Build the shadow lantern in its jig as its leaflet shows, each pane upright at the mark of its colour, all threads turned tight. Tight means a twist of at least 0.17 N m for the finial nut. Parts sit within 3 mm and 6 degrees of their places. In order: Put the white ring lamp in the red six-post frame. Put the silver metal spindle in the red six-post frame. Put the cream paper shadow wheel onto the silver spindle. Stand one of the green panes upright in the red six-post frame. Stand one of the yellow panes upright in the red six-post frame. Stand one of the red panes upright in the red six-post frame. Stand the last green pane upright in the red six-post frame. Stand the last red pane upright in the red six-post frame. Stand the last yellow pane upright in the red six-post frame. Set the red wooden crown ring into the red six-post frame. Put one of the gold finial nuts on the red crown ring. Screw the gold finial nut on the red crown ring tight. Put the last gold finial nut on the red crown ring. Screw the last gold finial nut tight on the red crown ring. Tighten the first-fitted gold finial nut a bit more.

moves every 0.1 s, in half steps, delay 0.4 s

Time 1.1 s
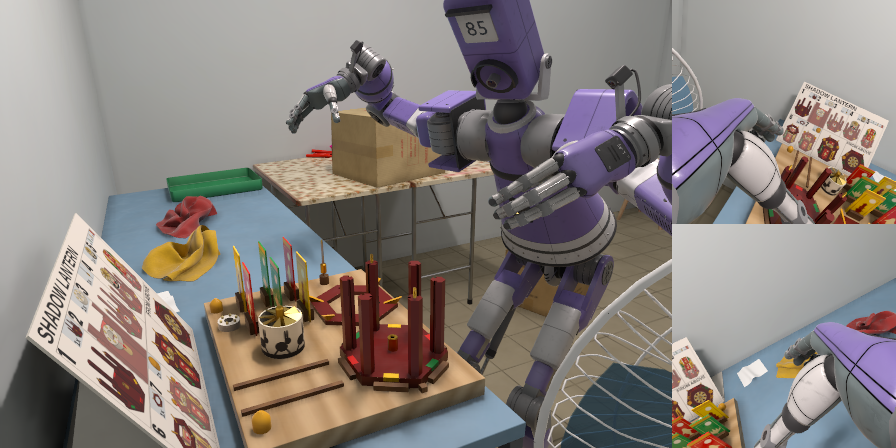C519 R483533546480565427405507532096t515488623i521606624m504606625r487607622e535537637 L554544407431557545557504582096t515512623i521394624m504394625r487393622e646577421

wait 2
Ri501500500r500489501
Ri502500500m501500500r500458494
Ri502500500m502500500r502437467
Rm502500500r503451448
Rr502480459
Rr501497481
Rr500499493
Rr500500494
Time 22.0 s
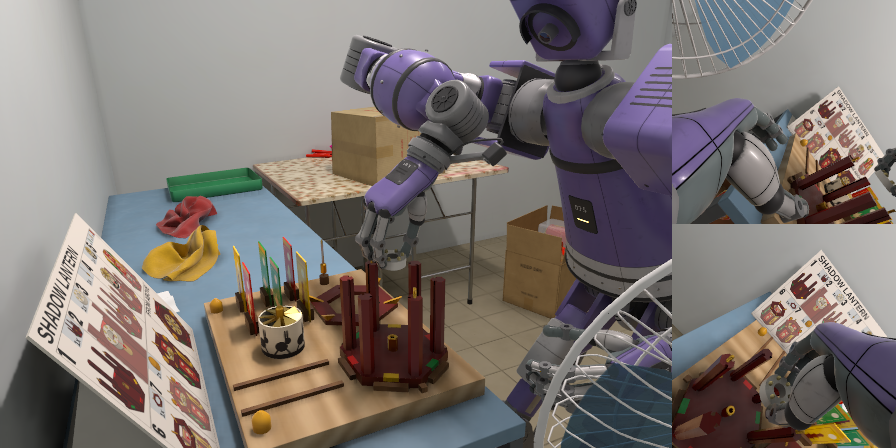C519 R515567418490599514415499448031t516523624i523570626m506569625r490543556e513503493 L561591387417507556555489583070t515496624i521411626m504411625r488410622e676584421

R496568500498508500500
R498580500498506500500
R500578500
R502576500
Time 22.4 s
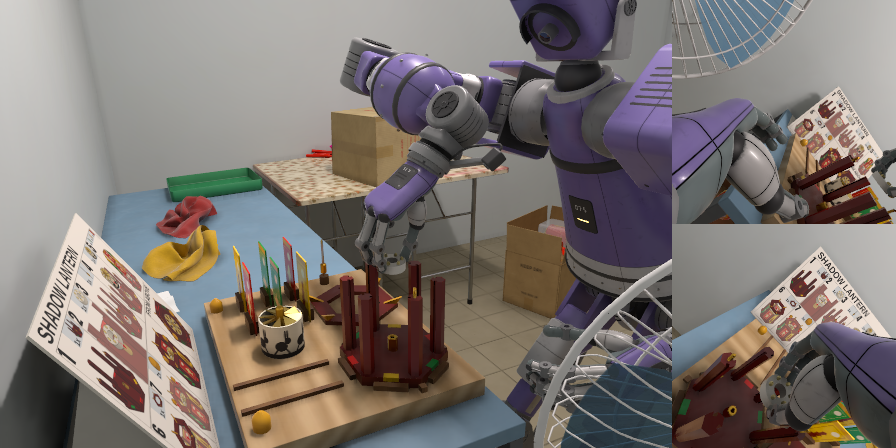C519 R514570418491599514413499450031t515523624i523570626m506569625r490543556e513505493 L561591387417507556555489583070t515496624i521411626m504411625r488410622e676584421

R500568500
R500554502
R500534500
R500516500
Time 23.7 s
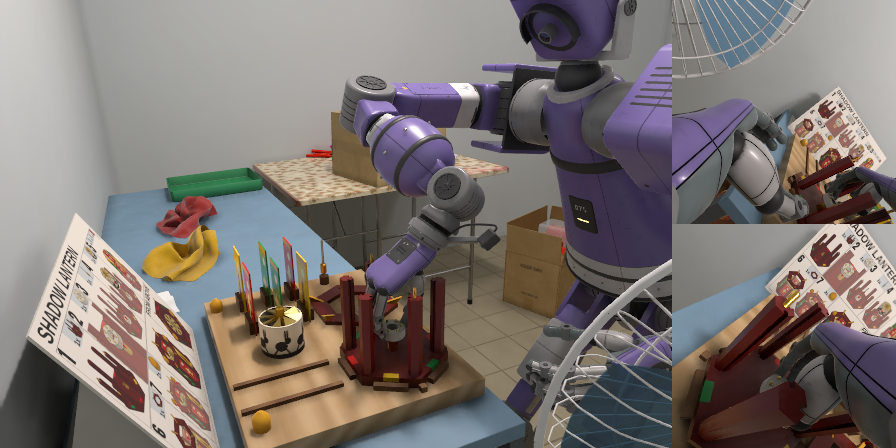C519 R514597418491599513411498454031t515523624i523570626m506569625r490543556e511521487 L561591387417507556555489583070t515496624i521411626m504411625r488410622e676584421

R500512500
R500512500
R500512500
R500512500
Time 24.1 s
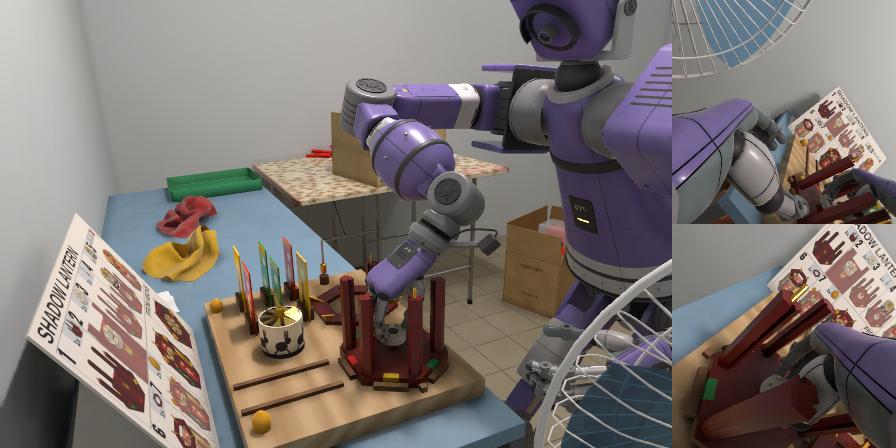C519 R514600418491599513411498454031t515523624i523570626m506569625r490543556e511522487 L561591387417507556555489583070t515496624i521411626m504411625r488410622e676584421

R500512500
R500512500
R500510500
hold
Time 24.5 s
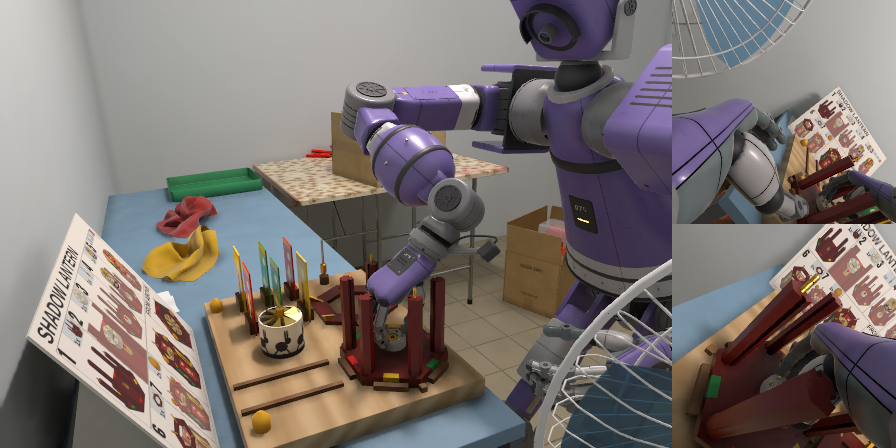C519 R514602418491599513411498454031t515523624i523570626m506569625r490543556e511524486 L561591387417507556555489583070t515496624i521411626m504411625r488410622e676584421

hold
Rt501510498i500493498m500497499
R500500500t500504499i500497499m500499499
R500498500t500499500i500501500m500501500
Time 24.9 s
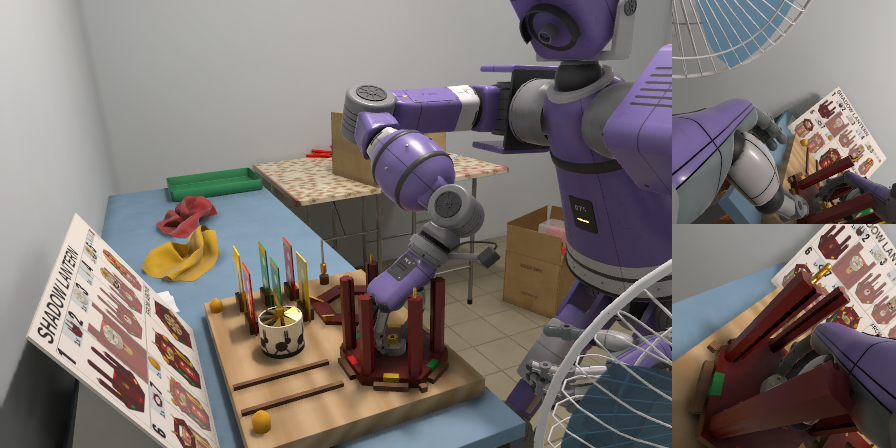C519 R514604418491599513411498454031t515523624i523570626m506569625r490543556e511525486 L561591387417507556555489583070t515496624i521411626m504411625r488410622e676584421

R500494500t500499500m500501500
R500482500t500498500i499502500m500502500
R500466500t500498500i500502500m500502500
R500448500t500496500i500505500m500504500
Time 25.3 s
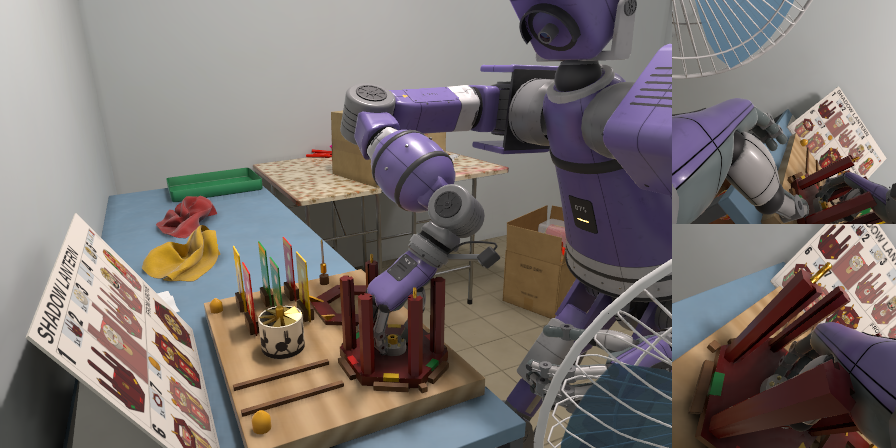C519 R514604418491599513411498454033t515522624i524570625m506570625r490543556e511525486 L561591387417507556555489583070t515496624i521411626m504411625r488410622e676584421

R500436500t500503501i500496500m500498501r500497510
R498432498t500505500m500496500
R498432500t500506500i500494500
R498432502i500498500
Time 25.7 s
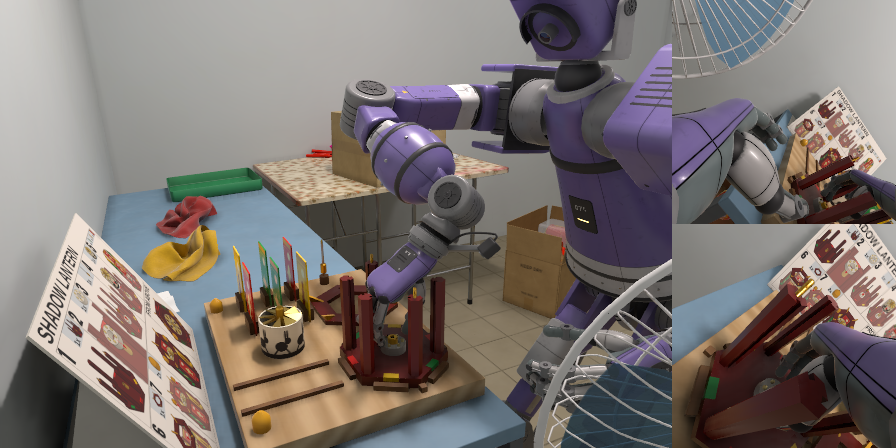C519 R514599418491599513411498454037t515520624i524573626m506572625r490543556e511523486 L561591387417507556555489583070t515496624i521411626m504411625r488410622e676584421

R497432508t500506499i500497499m500498499
R492440521500498498500t500501500i500498500m500498500
R483444539498496498500t500502499i500498499m500499500
R473460564496494498500t501506498i500496499m500497499r500500498
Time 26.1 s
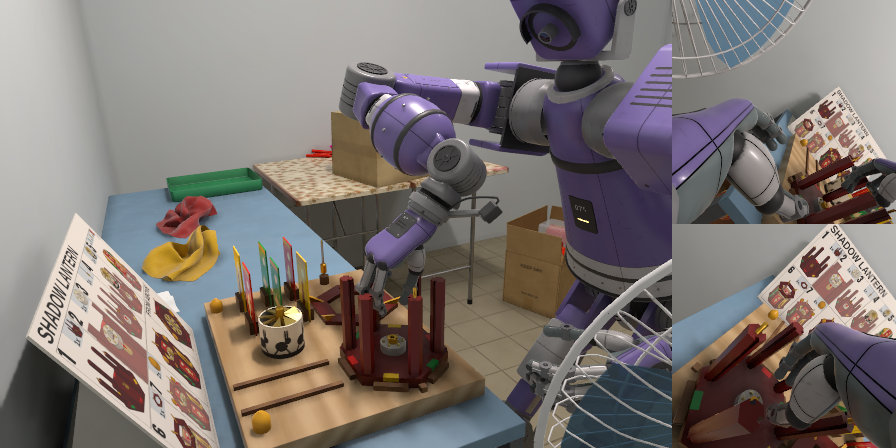C519 R514585418491599513411498454029t515524624i524568626m506569625r490540566e511515489 L561591387417507556555489583070t515496624i521411626m504411625r488410622e676584421

R464474587494492498500t500500501i500499500m500501500r500500501e495484619
R461492601494490496500t500504500i500498500m500498500r500500499
R460504603496488496500t500508498i499496499m500496499r500500497
R461516601496490496500t499500500i500501500m500501500r500500501
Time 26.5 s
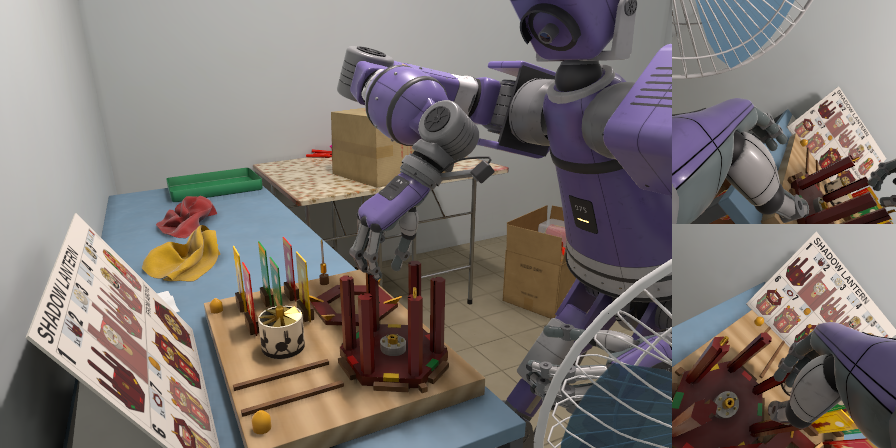C519 R511572426492599511412498452022t515529623i524565625m506567624r490540565e511507502 L561591387417507556555489583070t515496624i521411626m504411625r488410622e676584421

R461522599494490498500t500495501i500503501m500501501r500500502
R461526599494490498500
R461528599496490496500e551536617
R461530597496490496500e560534608
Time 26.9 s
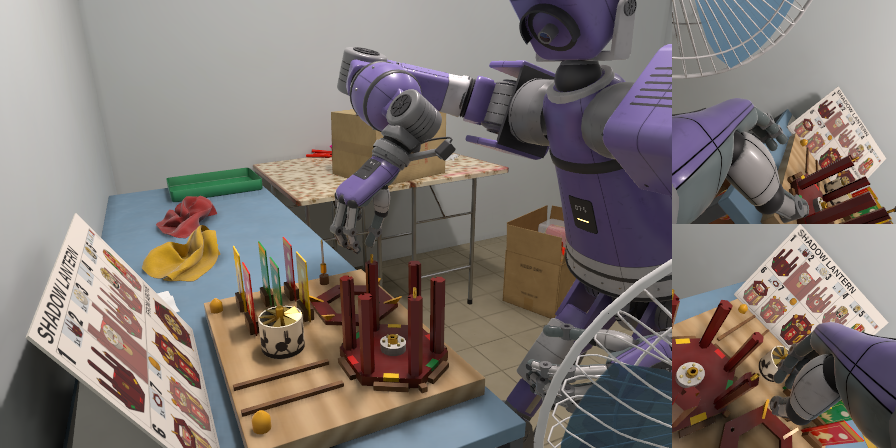C519 R504572444493600507416497446013t515535623i523562624m506564624r490540564e511507523 L561591387417507556555489583070t515496624i521411626m504411625r488410622e676584421

R461530597494492498500e568536601
R461532599494492498500e571542593
R463534595494490498500e570536577
R470548576496492498500
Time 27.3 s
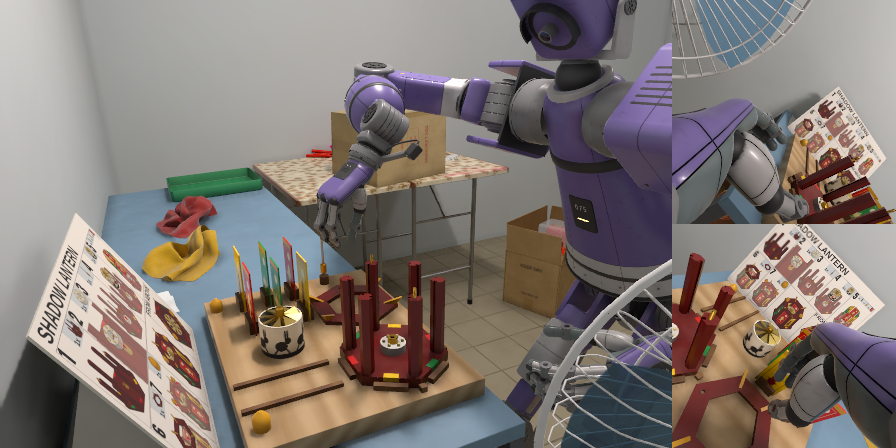C519 R495578466494600502420497439023t515528624i523565625m506566625r490540566e522516555 L561591387417507556555489583070t515496624i521411626m504411625r488410622e676583421

R478560554496494498500
R488572531
R495572514t500503500i500497500m500498500
R498560504t500505500i500495500m500495500
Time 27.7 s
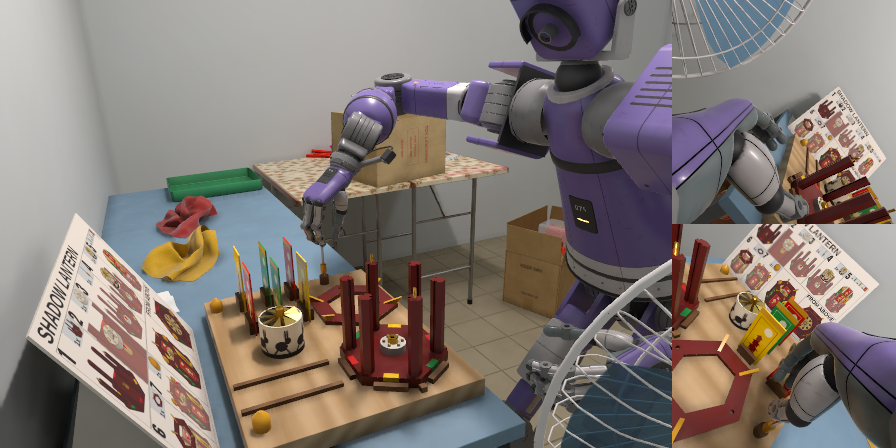C519 R488584483495600497424495435023t515528624i523565625m506566625r490540566e533523568 L561591387417507556555489583070t515496624i521411626m504411625r488410622e676584421

R500540500i500495500
R502520500t500504500i500495500m500495500
Rt500504500i500495500m500495500
R500500500i500495500m500495500
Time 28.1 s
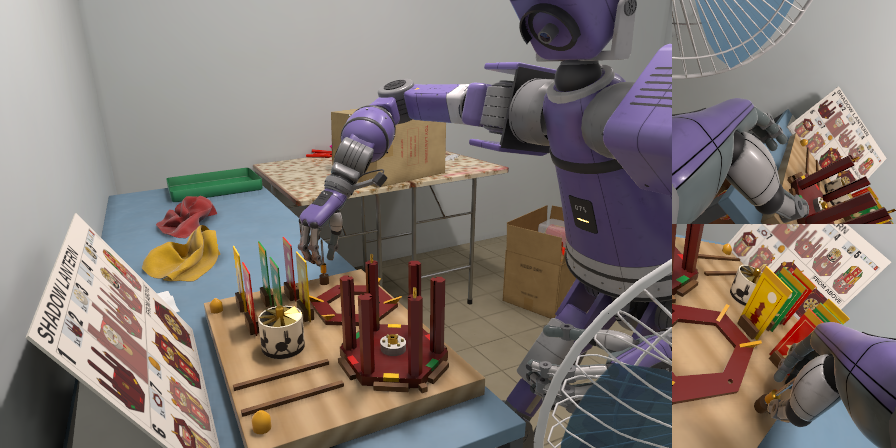C519 R486600489496600496425495434018t515530624i523563626m506564625r490540566e536528571 L561591387417507556555489583070t515496624i521411626m504411625r488410622e676584421

Rt500504500i500494500m500495500
Rt499500500i500498500m500499500
Rt500506498i499497498m500498498r500500499
Rt501512496i499495497m500496497r500500497
